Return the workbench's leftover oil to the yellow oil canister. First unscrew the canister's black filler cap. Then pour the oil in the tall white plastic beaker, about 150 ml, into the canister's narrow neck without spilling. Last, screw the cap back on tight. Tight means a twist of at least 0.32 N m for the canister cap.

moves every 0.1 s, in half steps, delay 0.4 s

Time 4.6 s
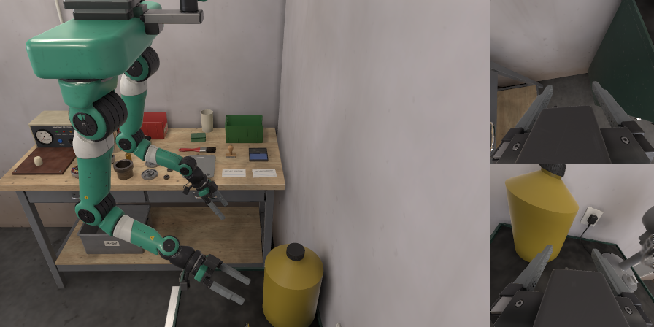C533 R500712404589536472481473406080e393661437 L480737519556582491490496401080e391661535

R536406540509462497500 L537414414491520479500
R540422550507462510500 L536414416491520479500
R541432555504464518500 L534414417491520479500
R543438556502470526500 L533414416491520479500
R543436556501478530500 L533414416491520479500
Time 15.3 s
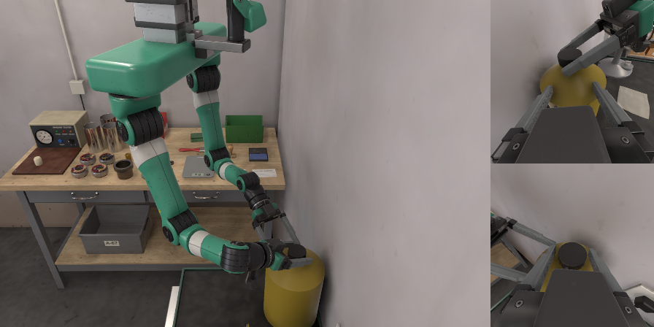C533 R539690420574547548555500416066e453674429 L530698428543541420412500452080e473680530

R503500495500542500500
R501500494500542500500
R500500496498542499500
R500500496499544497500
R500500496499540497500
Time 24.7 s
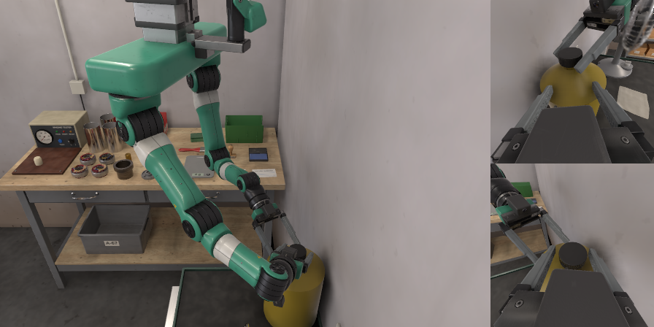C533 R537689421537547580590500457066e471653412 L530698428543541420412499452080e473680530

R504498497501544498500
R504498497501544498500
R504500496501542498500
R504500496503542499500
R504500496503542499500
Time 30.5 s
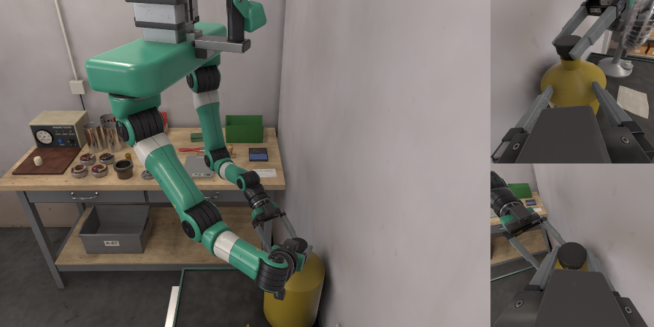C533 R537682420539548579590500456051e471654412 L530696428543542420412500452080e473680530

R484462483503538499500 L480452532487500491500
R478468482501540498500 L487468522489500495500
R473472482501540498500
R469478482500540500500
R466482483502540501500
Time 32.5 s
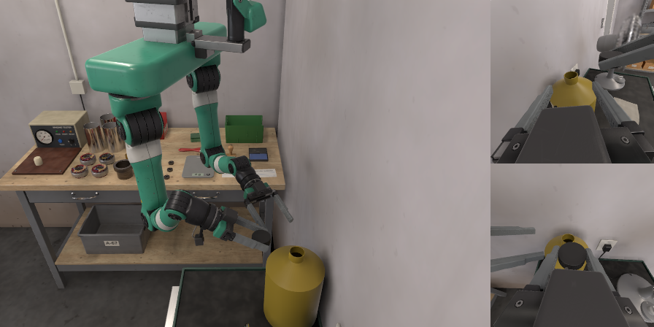C533 R514673414588547497497500400051e431683452 L524680436546527415412500452080e468682538

B487511512
B477520521
B468527530
B461533537
B456537541
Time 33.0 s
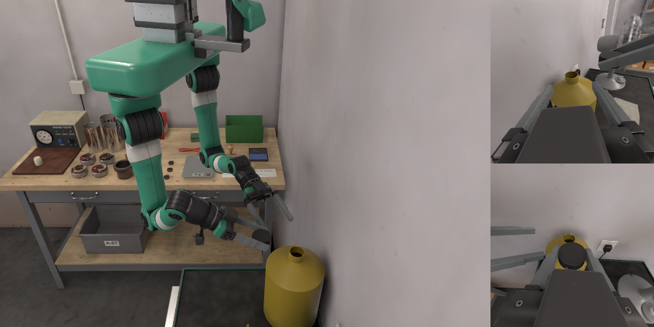C533 R514673416588547499498500400051e431683452 L524680437547527416413500451080e467682539

B453540544
B451541546
B451540546
B454538543
B459534538
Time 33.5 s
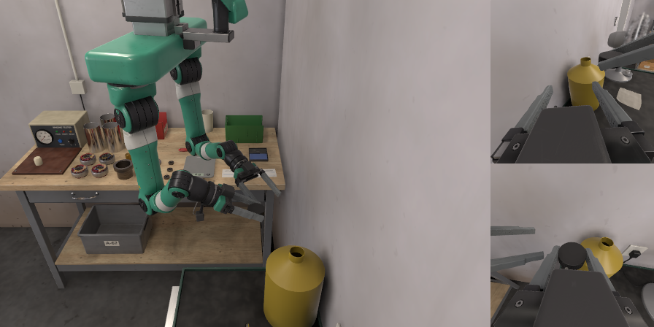C533 R510673448588547510511500401051e425683471 L518680470557527423419500441080e450682561

B465529533
B473523526
B482516517
B492507508
hold
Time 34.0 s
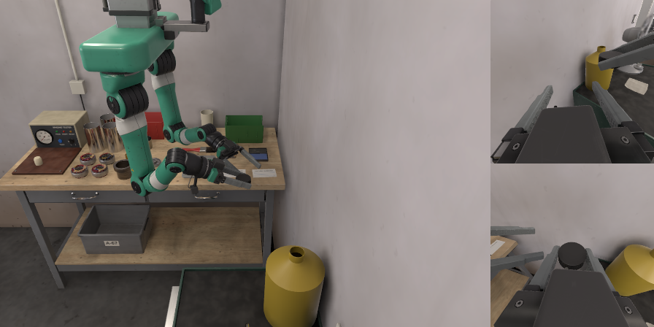C533 R500673486585547524527500404051e412683495 L504680509569527433430500429080e422682589

hold
hold
hold
hold
R500504500 L500504500
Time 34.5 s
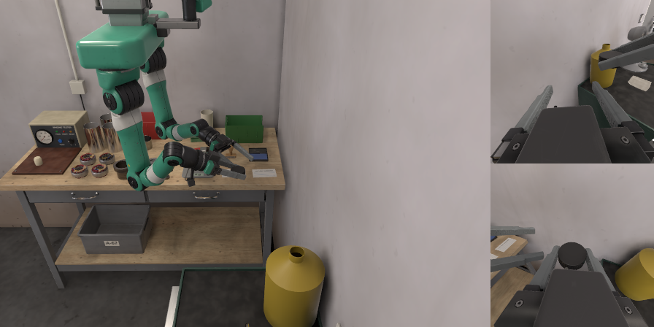C533 R497673495584547527531500405051e407683503 L500680519572527436433500426080e412682597

R500512500e500512500 L500512500e500512500
R500522500e501524499 L500524500e500524500
R500534500e501538499 L500534500e500538500
R500544500e500544500 L500542500e500544500
R500554500e494548503 L500554500e499548501
R500558500e493548504 L500558500e497548503
R500556500e493548504 L500556500e497548503
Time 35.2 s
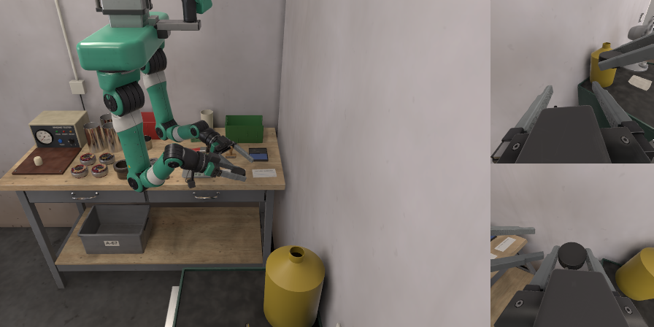C533 R497676495584547527531500405051e407685503 L500682519572527436433500426080e412684597

R500552500e497548503 L500550500e499548501
R500548500e500548500 L500548500e500548500
R500544500e501548499 L500546500e500548500
R500546500e501548499 L500546500e500548500
R500548500e500548500 L500548500e500548500
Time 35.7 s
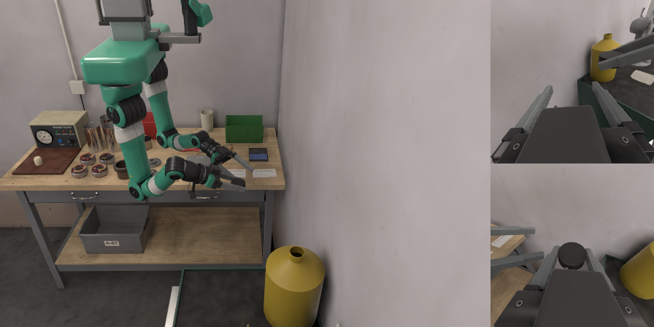C533 R497688495584547528531500405051e406695504 L500694519572527436433500426080e412695597

R500546500e501548499 L500546500e500548500
R500546500e501548499 L500546500e500548500
R500548500e500548500 L500548500e500548500
R500550500e500548500 L500548500e500548500
R500548500e500548500 L500548500e500548500
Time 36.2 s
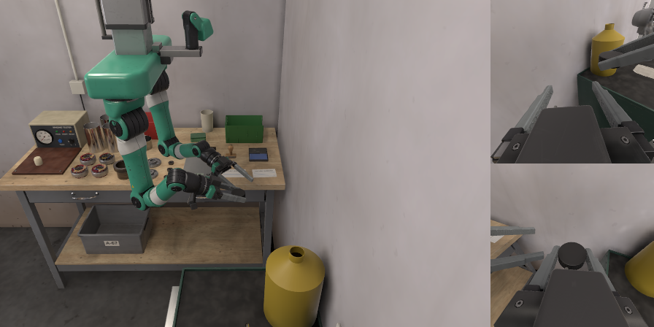C533 R497699495584547527531500405051e406707504 L500706519572527436433500426080e412706597

R500546500e501548499 L500546500e500548500
R500546500e501548499 L500548500e500548500
R500548500e500548500 L500550500e500548500
R500548500e500548500 L500550500e500548500
R500548500e500548500 L500546500e500548500
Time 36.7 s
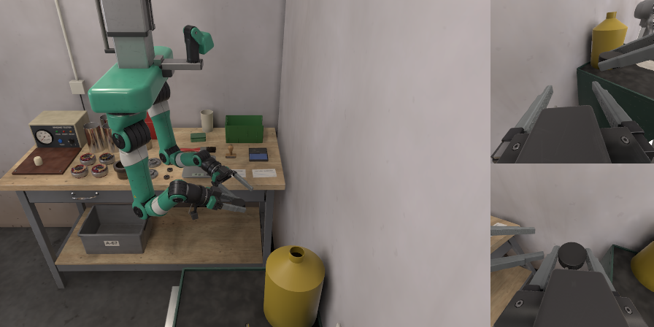C533 R497711496584547528531500405051e406718504 L500717519572527436433500426080e412718597

R500544500e503548497 L500542500e501548499
R500536500e509548494 L500536500e503548497
R500526500e509538494 L500526500e503538497
R500514500 L500514500
hold
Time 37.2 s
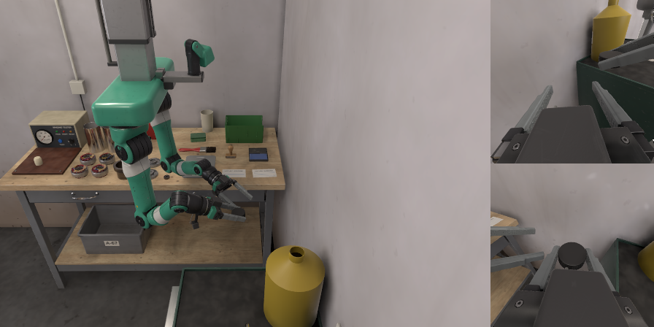C533 R497722496584547527531500405051e406730504 L500729519572527436433500426080e412729597

hold
L538478505493494487500
L576454513488488473500
L600436520482484464500
L597434526484484463500
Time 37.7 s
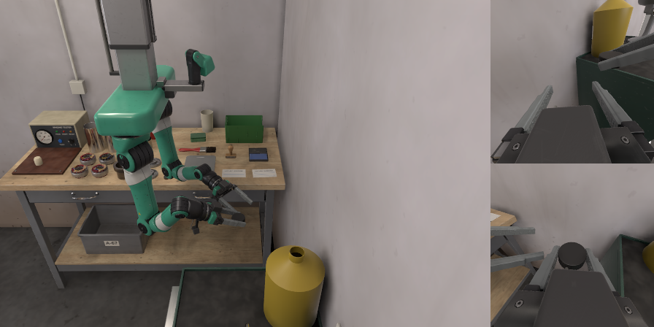C533 R497727496584547527531500405051e407737503 L500734519572527436433500426080e412736597

L590432533484484463500
L584432538485484462500
L577430545485482462500
L570432549485482462500
L561432555485482462500
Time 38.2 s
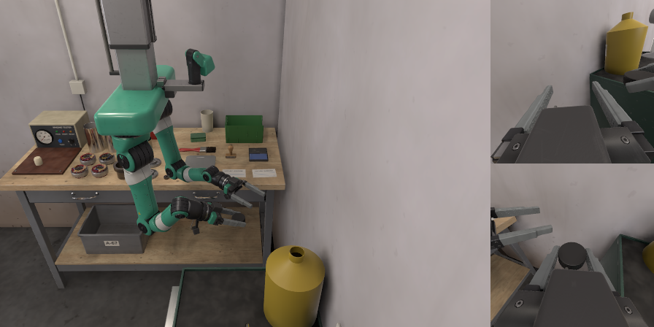C533 R497727495584547527531500405051e407737503 L515724522580507441440505420080e418735594

L557434562485482462500
L548434570486480463500
L541438577485478464500
L531442581485478467500
L524446582485476467500
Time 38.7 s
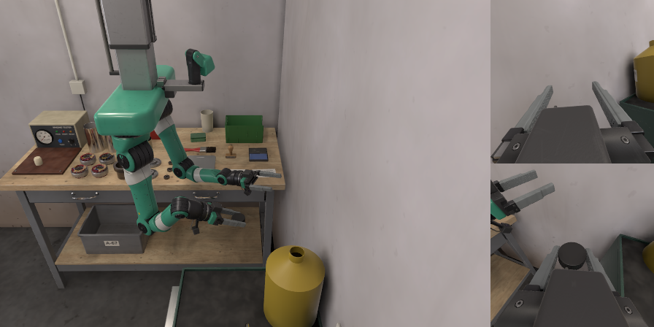C533 R497727495584547527531500405051e407737503 L533708532584474453454511412080e428731591

L515452588482474470500
L511458595481470471500
L507466602479468478500
L504472605478468483500
L500480609476466487500
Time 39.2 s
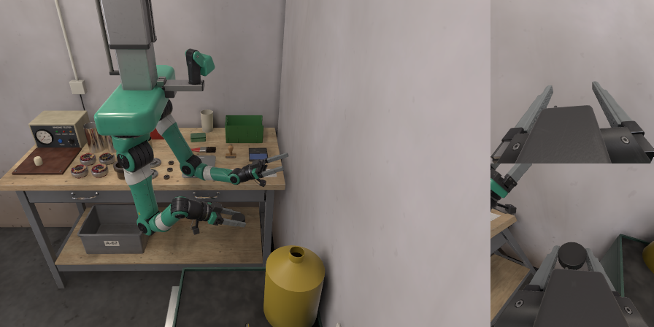C533 R497727495584547527531500405051e407737503 L542693549579446471473511404080e437727591

L497486612475466491500
L495494613473464495500
L492500616472464500500
L491504614472466502500
L488508617472466505500
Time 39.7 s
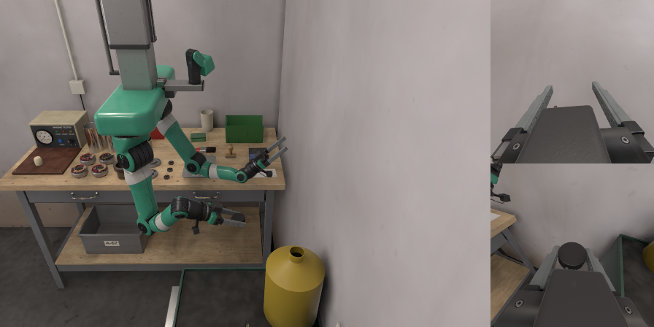C533 R497727495584547528531500405051e407737503 L544685573571430501498498400080e442725592

L485512617472466505500
L482514617472466508500
L478516618472468508500
L475518618470468509500
L471520620470468509500
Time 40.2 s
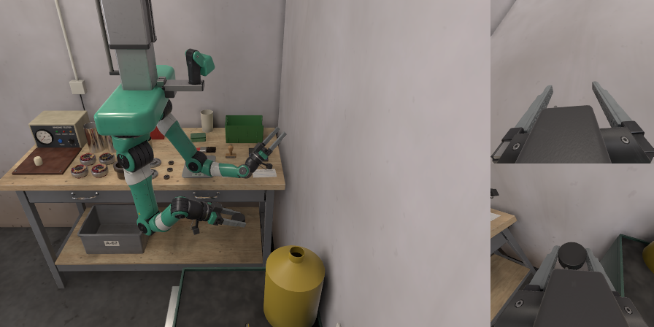C533 R497727495584547528531500405051e407737503 L542685601566433535526477406080e443725594

L470522618472468511500
L464524618472470511500
L460526617470470512500
L454528617470470512500
L450528615469470514500
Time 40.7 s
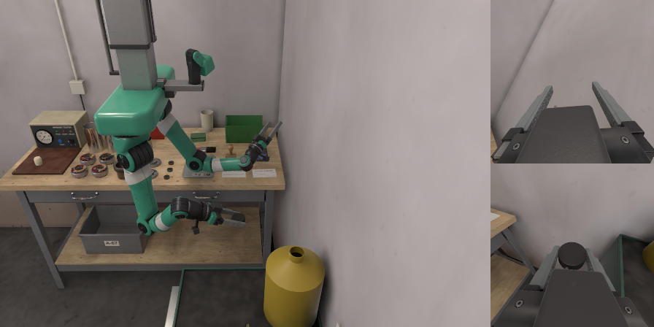C533 R497727495584547528531500405051e407737503 L536689629556449565552460424080e443725598

L444528615469472514500
L439530612469474514500
L435532608470474515500
L432534605470474515500
L428534603471476516500
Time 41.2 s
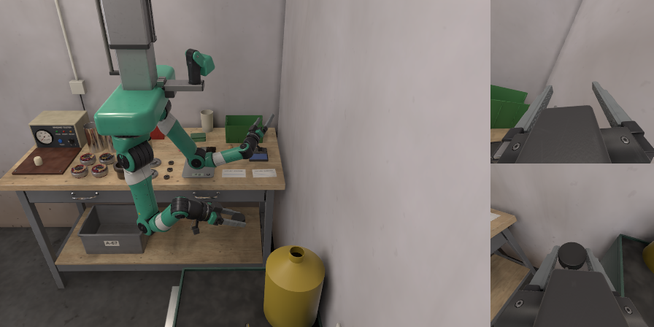C533 R497727495584547528531500405051e407737503 L527695657540472587572451451080e443726604

L423534599471478516500
L419534595471480516500
L416534592471480516500
L414534589473482518500
L409534585474484519500
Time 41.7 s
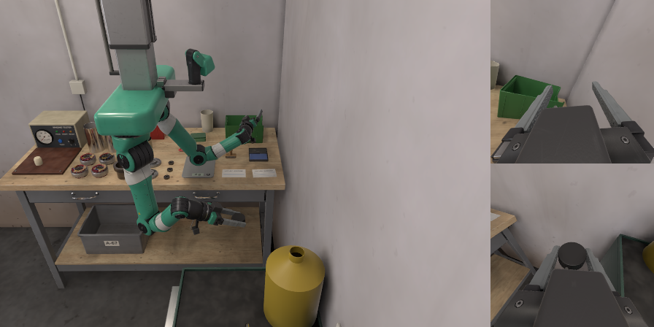C533 R497727495584547528531500405051e407737503 L511703683523499597585452479080e442726612

L407536579474488519500
L405536578476490518500
L404540573477492519500
L401542570478492521500
L401546565478494521500
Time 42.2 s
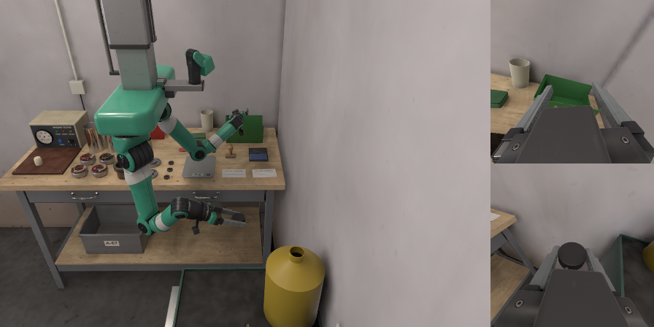C533 R497727496584547528531500405051e407737503 L491711705506523597593463503080e440725622

L403548563480496519500
L404554559483498520500
L407560556483500520500
L414564549484502518500
L426560544487504515500
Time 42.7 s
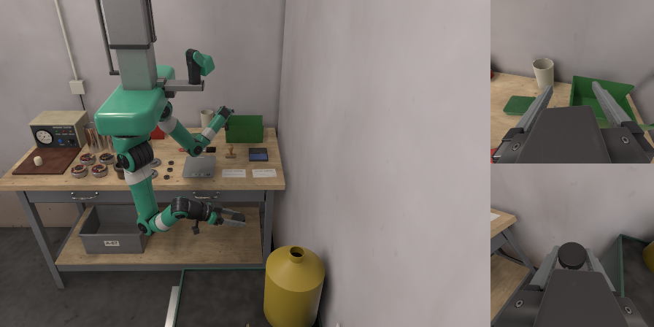C533 R497727495584547528531500405051e407737503 L468721723495541591597481514080e433725631

L447550537491502508500
L468536531496502504500
L485522525
L494514520
L498508513
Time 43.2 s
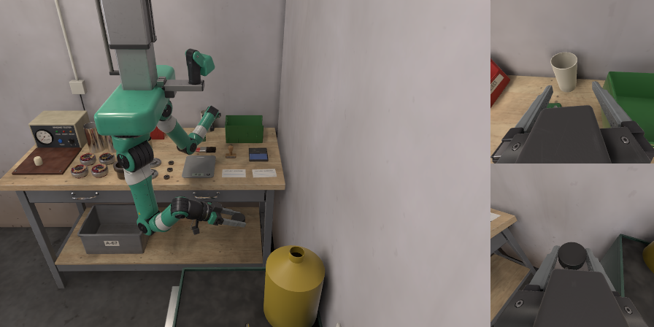C533 R497727496584547528531500405051e407737503 L447734736488551585599497515080e425726637

hold
hold
hold
hold
hold
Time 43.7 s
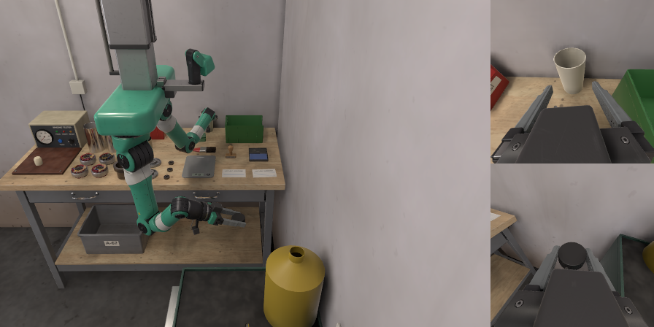C533 R497727496584547527531500405051e407737503 L443740742488553584599500514080e423726639

L501500499
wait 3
L497518517499500501500
L492534535
L491542545
L491538545
L492534541500500500500
L494530539
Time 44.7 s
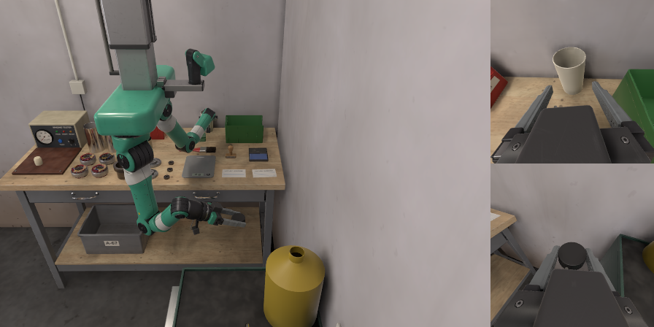C533 R497727495584547528531500405051e407737503 L443742743488553584599500514080e423726640

L495526538
L495524538
L494524537
L494524537
L494524537500500500500
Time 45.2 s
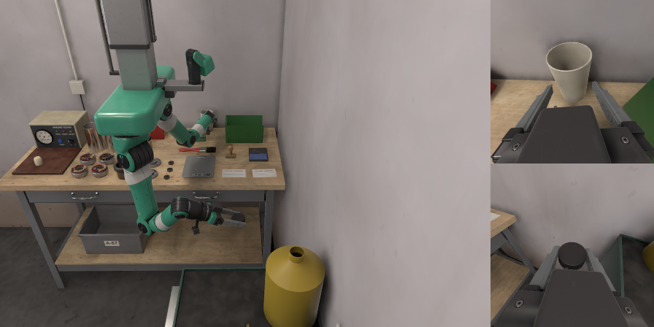C533 R497727495584547528531500405051e407737503 L441751754487553584599501515080e423722646

L494522537
L497514523
L498506510
hold
L500500500500500500494
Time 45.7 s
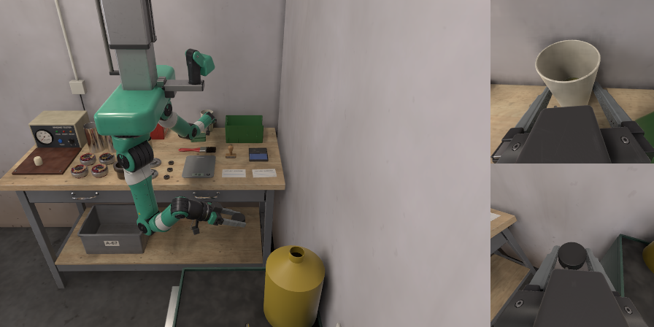C533 R497727495584547528531500405051e407737503 L439757763487553584599501515080e424715654

hold
hold
L500500500500500500494
hold
hold
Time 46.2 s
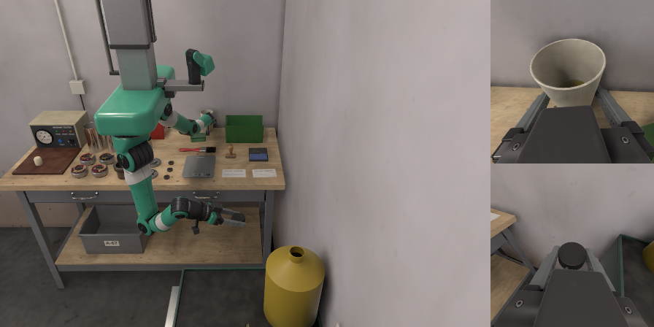C533 R497727496584547527531500405051e407737503 L439758765487553584599501515075e425711658

hold
hold
R500498500 L500498500
R500490500e500492500 L500490500e500492500
R500480500e500480500 L501478501e500480500
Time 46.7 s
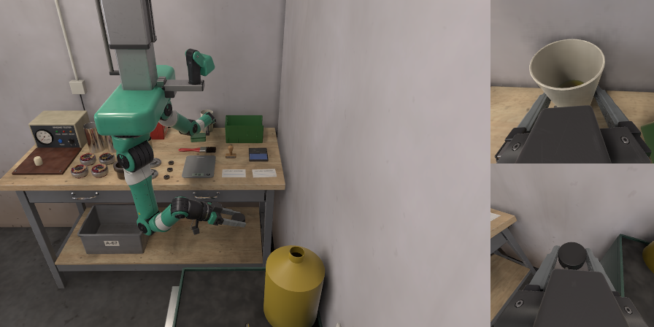C533 R497727495584547527531500405051e407737503 L439758765487553584599501515075e425711658

R500468500e499466501 L501464501e500464500
R500458500e500456500 L501454501e500458500
R500446500e504452496 L500444500e499456496
R500440500e509452494 L500440500e499458496
R501444501e507452496 L500444500e500456497
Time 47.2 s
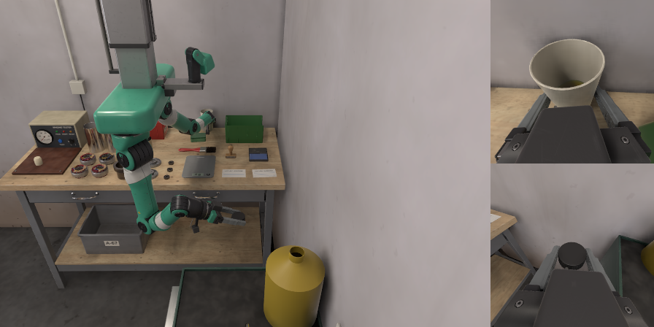C533 R497725495584547527531500405051e407735503 L439755765487553584599501515075e425710658

R501452501e501452499 L500450500e499454499
R500454500e499452501 L500454500e500454500
R500454500e499452501 L500452500e499454499
R500454500e499452501 L500454500e500454500
R499454501e500452500 L500452500e500454500
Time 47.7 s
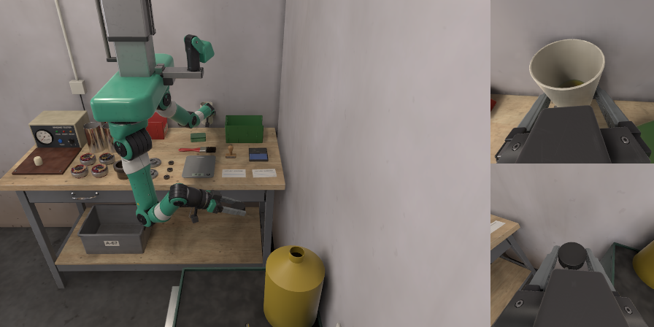C533 R497712495584547527531500405051e408725502 L439743765487553584599501515075e425699657

R499456501e499454501 L500454500e500454500
R500454500e500454500 L500452500e500454500
R500454500e500454500 L500454500e500454500
R500452500e500454500 L500452500e500454500
R500452500e500454500 L500452500e500454500
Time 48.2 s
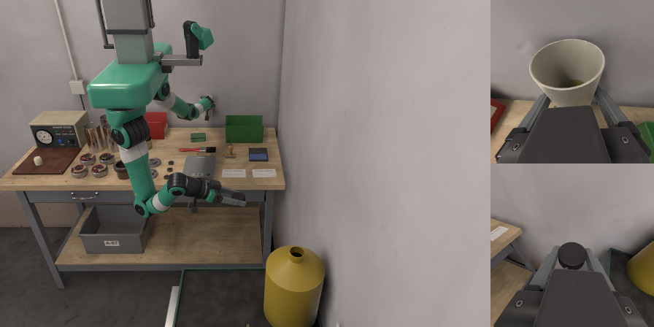C533 R497701495584547527531500405051e408713502 L439731765487553584599501515075e425688657

R501454501e500452500 L501452501e500452500
R501456501e499454501 L501454501e500452500
R500454500e499454501 L500454500e500454500
R500454500e499452501 L500454500e500454500
R500452500e500452500 L500452500e500452500
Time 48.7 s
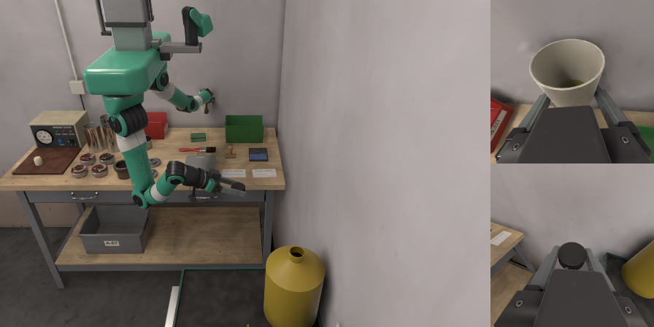C533 R497690495584547527531500405051e408702502 L439720765487553584599501515075e425677657

R500454500e499452501 L500452500e500452500
R500458500e494452503 L500456500e500450500
R500468500e490456507 L500466500e500452503
R500480500e491470506 L500478500e500466503
Re497488503 Le501486501
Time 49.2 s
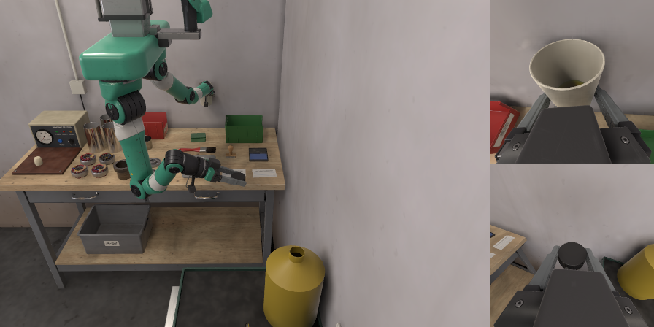C533 R497679495584547527531500405051e408691502 L439709765487553584599501515075e425666657

hold
L501498501
hold
hold
hold
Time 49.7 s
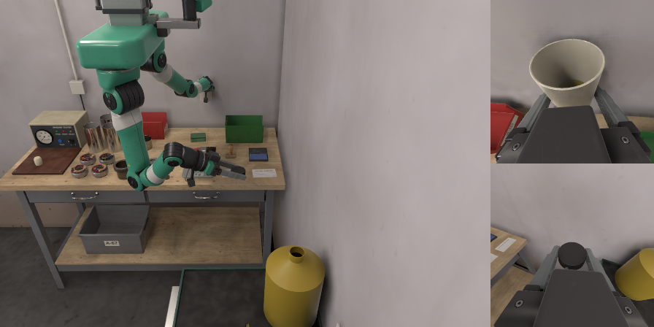C533 R497674495584547527531500405051e407683503 L439704765487553584599501515075e425657658

L520496466
L539494431501502499500
L552494408501504499500
L551492406501506499500
L552488408501506499500
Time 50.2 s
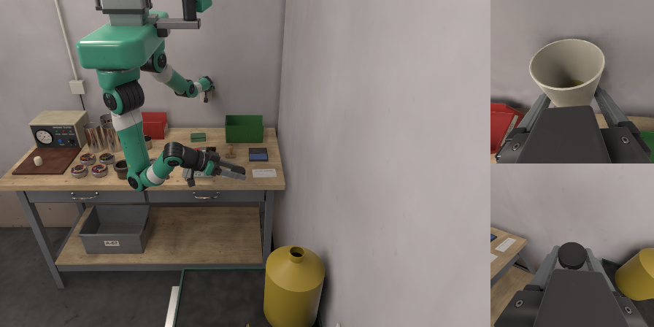C533 R497673495584547527531500405051e407683503 L439704764487553584599501515075e425657658

L553486405500508500500
L553482405500510500500
L550480405500510500500
L550480405500512500500
L550478405501512501500
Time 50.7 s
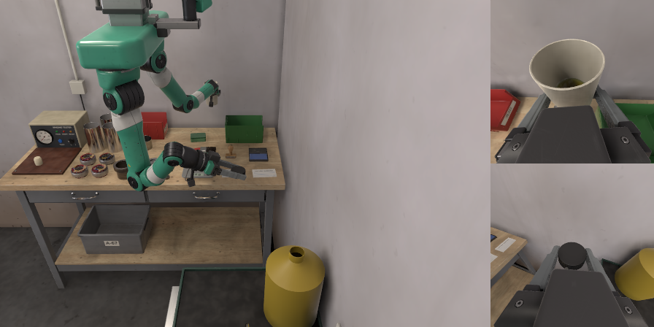C533 R497673495584547527531500405051e407683503 L451702743491553584599499511075e425670641

L548478403501514501500
L547476402500514500500
L544474402500516500500
L543474403500516500500
L543474403499518501500
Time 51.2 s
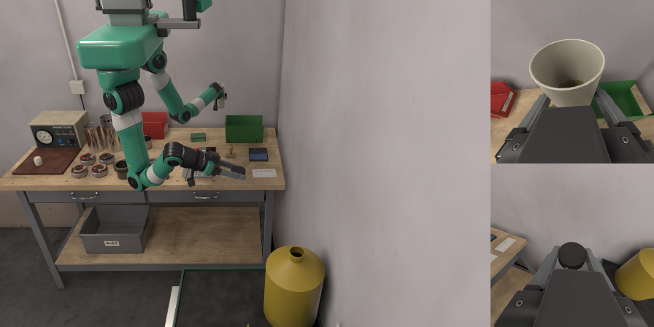C533 R497673495584547527531500405051e407683503 L463697720499553585600500501075e423677626

L543474403499518501500
L543474400500520500500
L543476400500520500500
L541476399500520500500
L543476400500520500500
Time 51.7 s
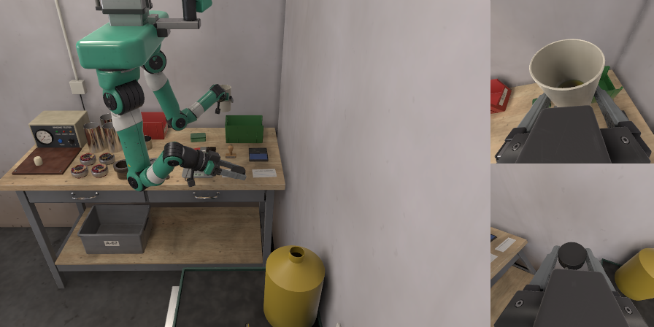C533 R497673495584547527531500405051e407683503 L473691697511553584599500487075e420680616

L541476399500522500500
L541478399500522500500
L543478397500522500500
L544480399500522500500
L544480399500522500500
